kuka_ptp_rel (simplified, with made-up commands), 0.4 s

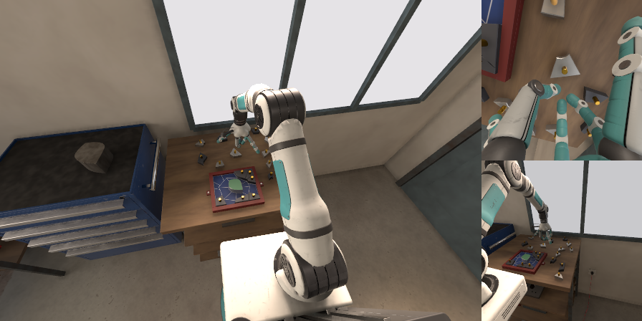R joints -6 47 79 0 54 35, 691 72 83, -1 0 -100, 88 -48 -1, 16, tips 0 -16 146, 112 -37 129, 9 13 146, -9 13 147, -112 -37 130. Torso joints 725. Base. Camera 18 176 804, 61 -10 -79, -16 -99 0

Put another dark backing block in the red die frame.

PTP_REL {A1 1.07, A2 14.37, A3 -26.28, A4 -0.38, A5 12.16, A6 -10.96}
GRIP(16.5)
